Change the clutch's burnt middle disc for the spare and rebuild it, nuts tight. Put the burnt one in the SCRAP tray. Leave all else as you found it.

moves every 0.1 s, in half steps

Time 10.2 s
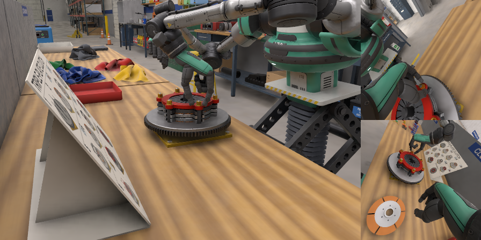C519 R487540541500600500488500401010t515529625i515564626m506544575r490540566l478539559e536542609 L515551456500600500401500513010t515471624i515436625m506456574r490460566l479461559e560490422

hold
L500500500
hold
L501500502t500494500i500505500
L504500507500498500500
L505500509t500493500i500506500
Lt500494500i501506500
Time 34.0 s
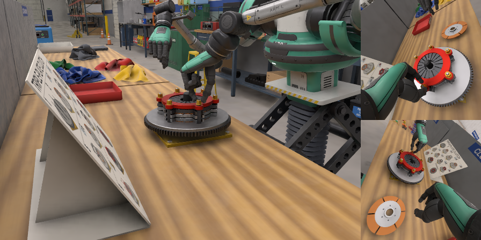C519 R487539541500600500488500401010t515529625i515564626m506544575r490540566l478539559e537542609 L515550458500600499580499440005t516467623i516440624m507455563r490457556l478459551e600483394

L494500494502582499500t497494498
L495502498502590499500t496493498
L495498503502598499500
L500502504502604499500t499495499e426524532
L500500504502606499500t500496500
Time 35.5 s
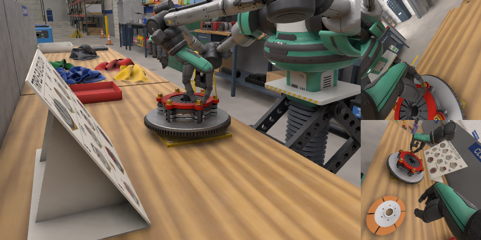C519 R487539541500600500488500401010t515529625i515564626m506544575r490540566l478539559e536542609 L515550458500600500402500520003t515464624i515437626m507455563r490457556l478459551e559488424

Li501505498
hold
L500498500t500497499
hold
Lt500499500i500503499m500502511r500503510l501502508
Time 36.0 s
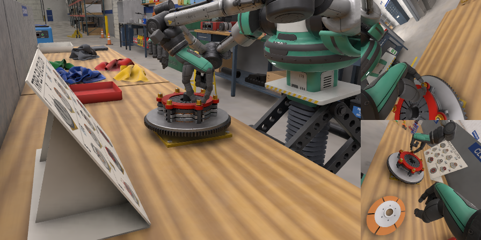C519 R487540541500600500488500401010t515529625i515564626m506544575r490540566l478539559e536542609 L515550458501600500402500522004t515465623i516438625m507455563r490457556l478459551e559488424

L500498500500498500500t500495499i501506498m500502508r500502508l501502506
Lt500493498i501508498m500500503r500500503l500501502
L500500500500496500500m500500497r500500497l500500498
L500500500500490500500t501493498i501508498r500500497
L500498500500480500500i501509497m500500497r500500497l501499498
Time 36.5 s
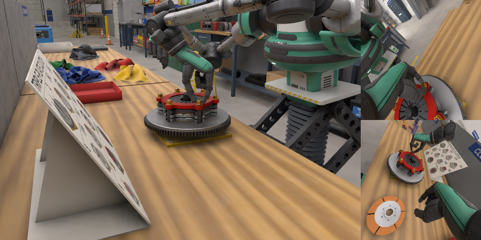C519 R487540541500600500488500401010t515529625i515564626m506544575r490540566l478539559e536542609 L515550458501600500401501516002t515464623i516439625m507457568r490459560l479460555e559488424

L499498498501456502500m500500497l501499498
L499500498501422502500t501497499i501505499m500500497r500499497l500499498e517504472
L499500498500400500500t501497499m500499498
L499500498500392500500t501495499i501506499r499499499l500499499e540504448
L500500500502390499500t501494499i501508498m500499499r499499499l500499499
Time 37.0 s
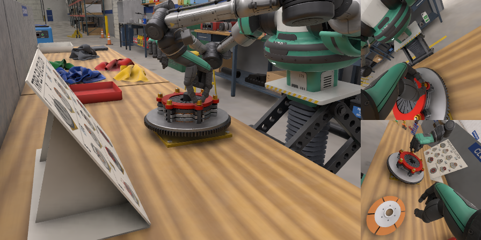C519 R487540541500600500488500401010t515529625i515564626m506544575r490540566l478539559e537542609 L514550457500600499418499442001t515463623i516439625m507456564r490458557l478459552e565490416

L500500500502390499500t501493498i501509497l500499499e563500436
L500500500503390501500t501492497i501511496r500499499
L500500500503392501500t502490496i502511496m500499499e583486440
L500498500503394501500
L501498502503398501500t502488497
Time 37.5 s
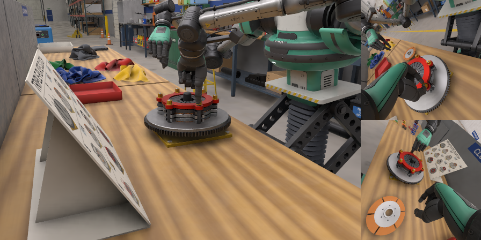C519 R487539541500600500488500401010t515529625i515564626m506544575r490540566l478539559e537541609 L515550457500600499504499400001t516464623i517441624m507455563r490457556l478458551e584487400

L501500502503404501500e569476469
L499498503503410501500
L499498503502414499500
L500498504500420500500e530460501
L500498504500426500500e521464505
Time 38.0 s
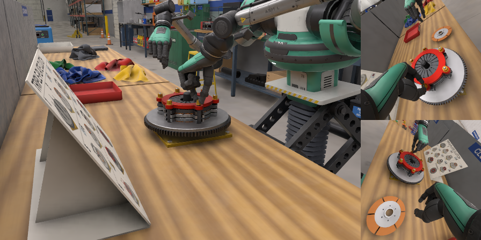C519 R487540540500600500488500401010t515529625i515564626m506544575r490540566l478539559e537542609 L515550457500600500574499433002t514465624i517442624m507455563r490457556l478458551e599479396

L500498504502432499500e513482502
L501500506500434500500t505486495i500508497e504502498
L500502504499430498500e492512498
L500500504499426498500t507486495
L500500504497424499500i501508498
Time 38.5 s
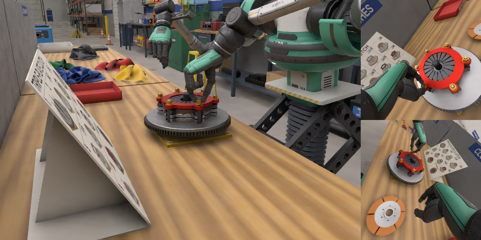C519 R487539540500600500488500401010t515529625i515564626m506544575r490540566l478539559e537542609 L515550457500600501600500492001t513464623i516441624m507455563r490457556l478458551e599478396

L497502504497420499500e446480530
L497502504496414497500
L496502502496406497500
L496502502496400497500e413480562
L496502500496396497500
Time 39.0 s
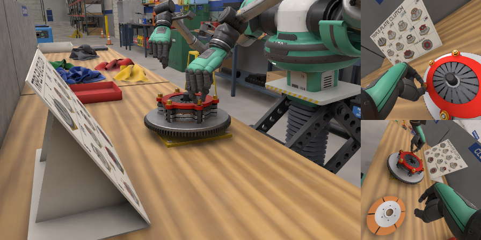C519 R487539541500600500488500401010t515529625i515564626m506544575r490540566l478539559e536542609 L515549457500600501573499568001t514463623i516440625m507455563r490457556l478458551e582473406

L496502500496394497500e420496567
L497502499496392497500e429494571
L496502500496392497500
L497502499496390497500e446512559
L499502498499390498500e459496562
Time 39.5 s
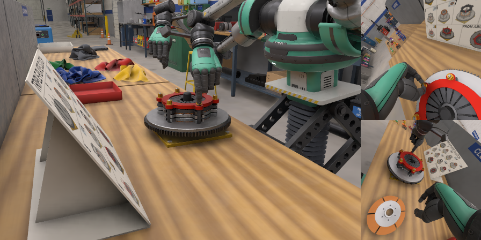C519 R487539541500600500488500401010t515529625i515564626m506544575r490540566l478539559e536542609 L515550458499600500483499599001t515463623i516441625m507455563r490457556l478458551e565473422

L499500498499410498500e474482553
L496496497499452498500
L498496496
L501498497t505488496i502512496
hold
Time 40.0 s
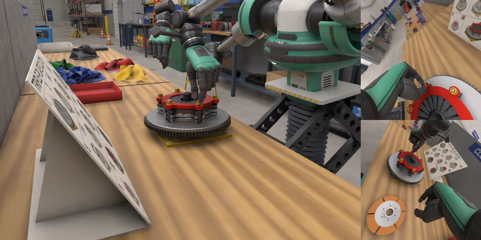C519 R487540541500600500488500401010t515529625i515564626m506544575r490540566l478539559e537542609 L515549458499600500454499589000t518462623i516441625m507455563r490457556l478458551e562470429

hold
Lt497497499i501506498m500501501
R503500489500496500500 L500496500t497496499i501506498r500500501
R508502466500490500500 L500484500t498495498i501508497
R513504440500482500500 L499472494499510498500i501505498
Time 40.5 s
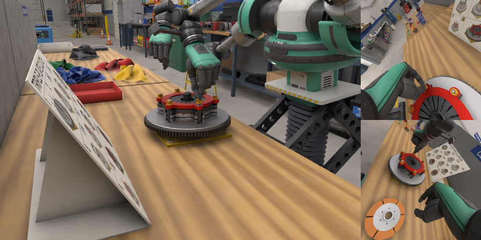C519 R488540536500600500493500400010t515529625i515564626m506544575r490540566l478539559e535542607 L515546457500600500455500589000t516458622i516445624m507456563r490457557l478458551e563470429

R517504422500476500500 L499462478499528498500t500495498i501506498
R520504411500474500500 L499468462500548500500t500493498i501507498r500500499e538470470
R522504408498472501500 L500484443502568499500i501508497e554474449
R523506410498472501500 L499496432500582500500e570484432
R521504413498474501500 L499498428500590500500m500499499e585494421
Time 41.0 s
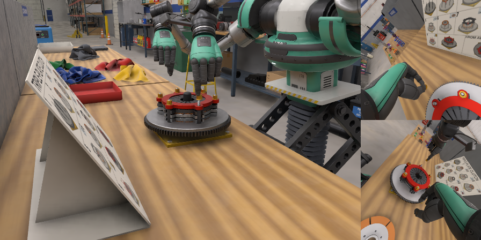C519 R494541513500600500518501402010t515529625i515564626m506544575r490540566l478539559e525543593 L514541444500600500509500600000t516458623i517446624m507456563r490457556l478458551e575464418

R518504421499476498500 L498500426500594500500e598506416
R517504431499480498500 L498500426501596502500e611530411
R514504442498482501500 L499500428501594502500e621560408
R512502452498486501500 L498500426499594503500e621590417
R509500463498488501500 L497498424500592504500e617584440
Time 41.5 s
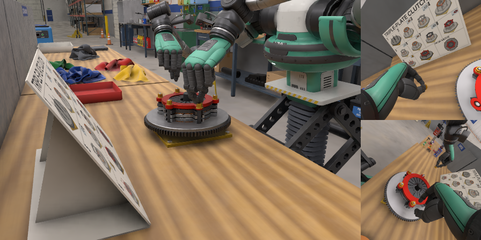C519 R497542497500600500534500406010t515529625i515564626m506544575r490540566l478539559e519542578 L513541424501600500582499557000t516458623i517446624m507455562r490457556l478458551e603475396

R508502473498492501500 L496500427501586502500e597560465
R505500481500494500500 L496498431501582502500e570542482
R501500490 L496498436500576504500e547534490
L495498437500572504500e527534492
L496500436499572503500e503532494
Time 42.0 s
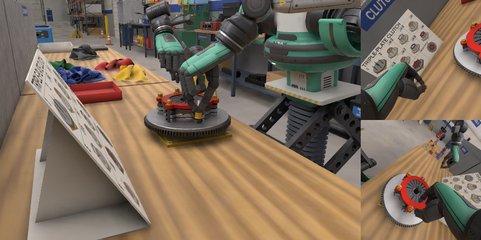C519 R498542493500600500538500407010t515529625i515564626m506544575r490540566l478539559e518542574 L513541406501600499599499488000t516458623i517446624m507455562r490457556l478458551e620487391

Re501500502 L496500434500572500500e484532495
Re500500500 L496508438500572500500e467532498
L497540454499558503500
L498568467499540503500
R501500502 L501582481498522501500
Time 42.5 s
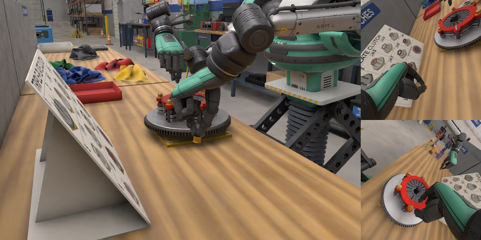C519 R498542493500600500538500407010t515529625i515564626m506544575r490540566l478539559e518542574 L512551394500600500581500441000t516459623i517446624m507455562r490457556l478458551e613495390

L502580495
L503572501
L501564502
L500554500
L500546500
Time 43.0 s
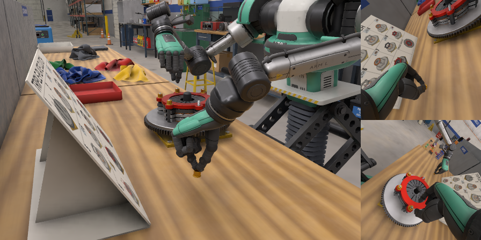C519 R498543493500600500538500407010t515529625i515564626m506544575r490540566l478539559e518542574 L512569394500600500580500440000t516458623i517446624m507455562r490457556l478458551e610501390

L500536500e489504501
L503526501
L502512499
hold
hold
hold
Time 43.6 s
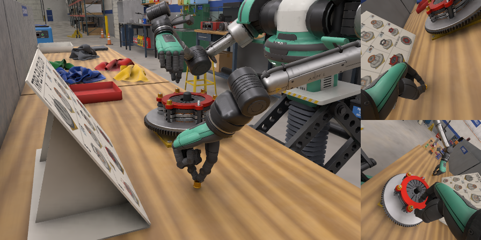C519 R498543493500600500538500407010t515529625i515564626m506544575r490540566l478539559e518542574 L512574394500600500580500440000t516458623i517446624m507455562r490457556l478458551e609502390

R500500500500524500500 L501504502
R500502500500552500500 L501508502
R503504501500572500500 L501510502
R503504501501584502500e522522524 L500508500
R500504500501592502500 L500512500
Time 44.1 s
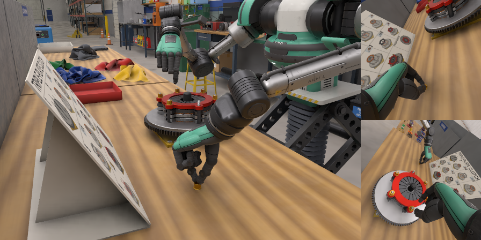C519 R498543493500600500490500400010t515529625i515564626m506544575r490540566l478539559e522545580 L512575394499600500580500440000t516459623i517446623m507455562r490457556l478458551e608503391

R499506498500596500500 L500516500
R499506498500596500500
R499506498503596501500 L502516499
R499506498503598501500
R500506496503594501500e482492446
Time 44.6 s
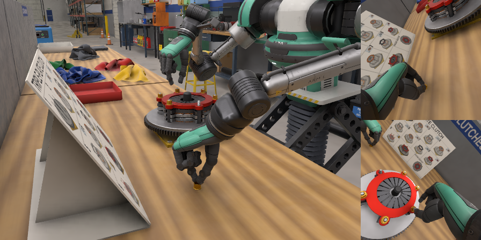C519 R499545494500600499416500445010t515529625i515564626m506544575r490540566l478539559e524549575 L512575394499600500580501440000t516459623i517446623m507455562r490457556l478458551e608503391

R501504493503582501500e438426484
R500502496502570499500e410358515
R496502500502566499500e417328511
R496504502503568496500e440330487
R496504502503572496500e462346464
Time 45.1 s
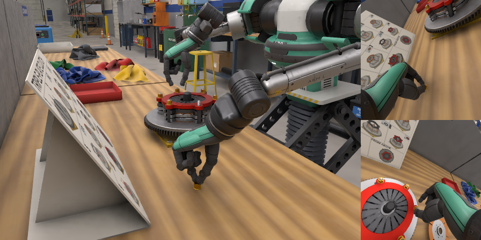C519 R499546493500600499400500509010t515529625i515564626m506544575r490540566l478539559e507516572 L512575394499600499580500440000t516459623i517446623m507455562r490457556l478458551e608503391

R496502500502576499500e481368449
R496502500502582499500e496390438
R497500499502582499500e505412435
R499502498502574499500e509438442
R498502496502564499500e510458456
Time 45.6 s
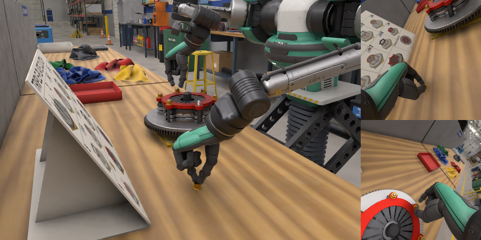C519 R499547494499600500430499572010t515529625i515564626m506544575r490540566l478539559e505490558 L512575394499600500580501440000t516459623i517446623m507455562r490457556l478458551e608503391

R496502497499554498500e508476468
R496502497499542498500e506482478
R499502498502532499500e507480480
R499500498502522499500e507480487
hold
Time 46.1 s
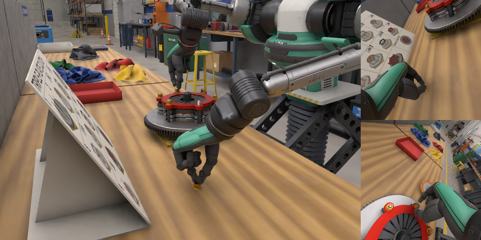C519 R499547494500600500461500592010t515529625i515564626m506544575r490540566l478539559e507484552 L512575394499600500580501440000t516459623i517446623m507455562r490457556l478458551e608503391

hold
R496502497500500500500
hold
hold
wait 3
R496500497
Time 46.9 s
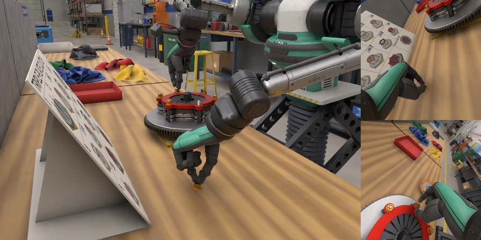C519 R499547494500600500462500593010t515529625i515564626m506544575r490540566l478539559e507484551 L512575394499600500580501440000t516459623i517446623m507455562r490457556l478458551e608503391

hold
hold
hold
R500500500
R505500504e502488504
R505502504e504484503
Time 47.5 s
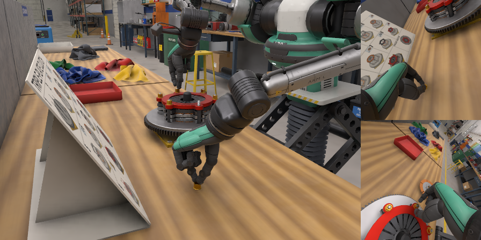C519 R499547494500600500462500592010t515529625i515564626m506544575r490540566l478539559e508483552 L512575394499600500580501440000t516459623i517446623m507455562r490457556l478458551e608503391

R502506504e503488501
R500510500e503490501
R500512500e503492494
R499508498e504488495
R499510498e504488498
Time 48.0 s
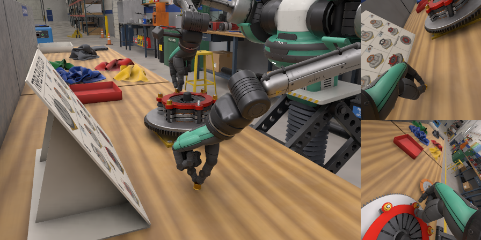C519 R500550495500600500462500593010t515529625i515564626m506544575r490540566l478539559e509480551 L512575394499600500580501440000t516459623i517446623m507455562r490457556l478458551e608503391

R499510498e503490496
R498508496e504490495
R496508497e506486494
R497508499e506486494
R499510498e505490493
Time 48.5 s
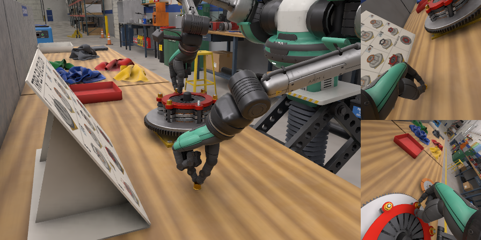C519 R500551495500600500462500593010t515529625i515564626m506544575r490540566l478539559e510477550 L512575394499600500580501440000t516459622i517446623m507455562r490457556l478458551e608503391

R499500498e498504501 L499502498500500500500
R497500499
L497502499
hold
hold
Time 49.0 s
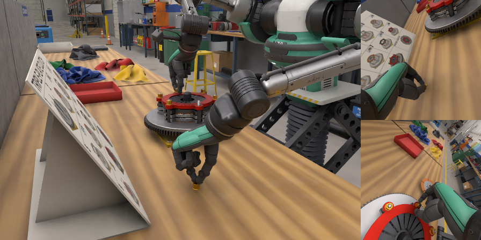C519 R499551495500600500462500593010t515529625i515564626m506544575r490540566l478539559e510477550 L511575394499600499580501440000t516458622i517446623m507455562r490457556l478458551e608503391

hold
R501500502t500505500i501495500 Li501506497
Rt500506500i501494500e504488500 Lt500499499i500501499m499500502r500501502l500500501
Rt500506500i501494500 Lt500508501i499493501m499501505r500502507l501502505
R502500499500498500500t500505500i500493500 Lt499513502i498489502m499502510r500502506
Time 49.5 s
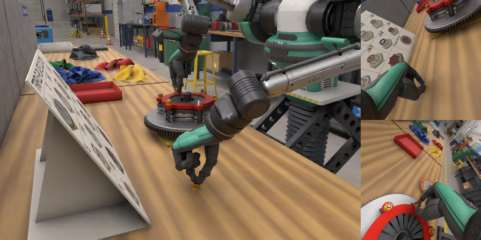C519 R500551495500600500462500593003t515534625i516560626m506544575r490540566l478539559e510476550 L511575394499600500580501440000t516460622i516443624m506455566r490459561l478459554e608503391

R502500499500496500500i500499500 Lt499515502l500501503
R500502500500494500500t500505498i501492497m500500499r500500499 Lt499513502i499494501r500500502l500500502
R500502500500488500500t500510496i502487495m500500497r500500497l501500498 Lt500509501m500500502r500500502
R500502500500480500500t501514494i503483493 L500498500t500504501m500500502r500500502l500500502
R500500500500468500500i503484494m500500497r500500497l501500497 L500482500t500498500r500500502l500500502
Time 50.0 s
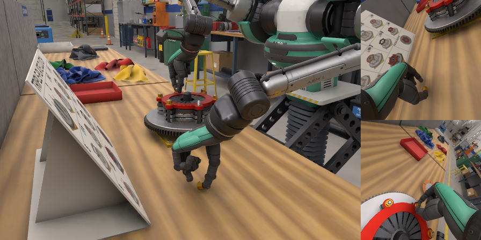C519 R500551495500600500451500587000t516536624i516559626m506544572r490540564l479540558e510475551 L512575394499600500580500440016t515476625i515435625m506457574r490460564l478460558e608503391

R501500502500456500500t501513496m500500497r500500497 L500466500t500496500r500500502
R502498499498442501500m500500497l501500498e502482529 L500456500
R500498500498428501500m500500497r500500497l500500498 L500454500l501501501
R500500500500412500500e503480555 L500458500
R500500500500402500500m500500497r500501497l500500498 L501470502
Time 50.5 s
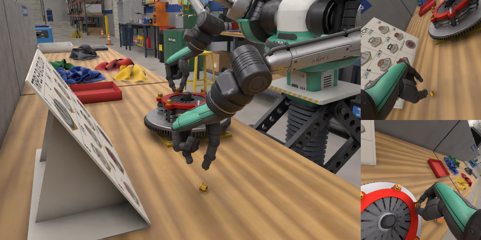C519 R500551495500600501408500539000t515536624i517559626m506544568r490540560l479540554e511471560 L512564394499600499580501440012t515472625i515434625m506457574r490460566l479461559e610500390

R500498500497398499500e506492590 L500482500
R499498498497398499500m500500497r500501497l500501498
R499498498498402501500e512508596 L500500500
R499498498498406501500m500500497r500501498l500501498
R499498498498412501500e518518582
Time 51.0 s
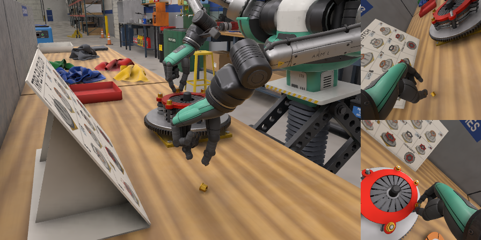C519 R499551495500600501412500452001t515535624i517558626m506544564r490542556l478541552e513472584 L512563394499600499580500440012t515472625i515434625m506457574r490460566l479461560e611499390

R499498498498418501500
R499498498498422501500t502514495m500501499r499502499l500501499e513530557
R501498497497426499500e508540548
R499498498499430498500
R499498498498430501500
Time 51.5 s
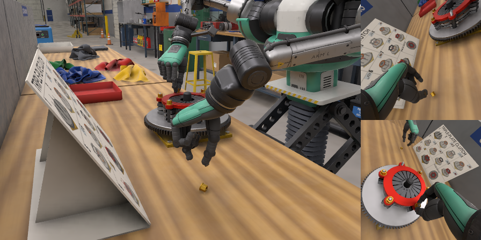C519 R499551495500600501463501407002t515535624i517558625m506545562r490543555l478542550e516479598 L511563394499600499580500440012t515472625i515434625m506457574r490460566l479461560e611499390

R499498498498430501500
R499498498498428501500
R499498498498424501500
R500498500500420500500
R500500500500414500500
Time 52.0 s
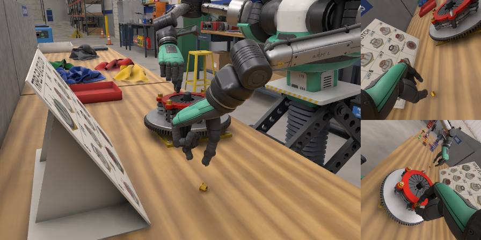C519 R499551495499600500530500405002t516535624i517558625m506545562r490543555l478542550e513488597 L512563394499600499580500440012t515472625i515434625m506457574r490460566l479461560e611499390

R501500497500408500500e471530443
R502498499500402500500
R502498499500398500500e471514415
R502500499502394499500
R502500499502392499500e481504396
